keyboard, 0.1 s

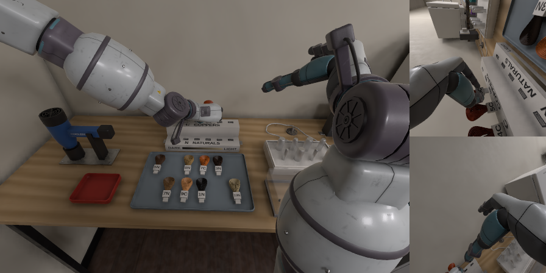R 195 139 402, -36 39 84, 80 -33 50, 119, tips 21 -14 152, 30 130 154, 6 130 155. L 16 411 645, 0 54 84, -100 6 -4, 7, tips 23 -39 153, 24 -78 155, 9 -56 78. Camera 541, 0 63 78, 100 0 0

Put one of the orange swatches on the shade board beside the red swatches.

L> f1 w1 j1 x7 thumb -1 1 0
